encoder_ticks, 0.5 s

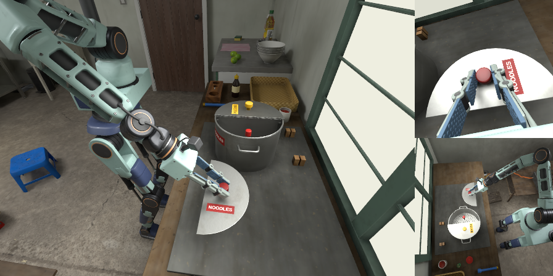R joints 96 60 47 111 -134 -3 -118, 460 -388 133, 70 -2 -71, -2 -100 1, 28. Torso joints 424. Base. Camera 462 -736 587, -8 78 -63, 100 9 -3
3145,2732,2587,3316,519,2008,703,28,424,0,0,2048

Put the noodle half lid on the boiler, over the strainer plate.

3224,2592,2788,3450,656,2241,874,1,424,0,0,2048
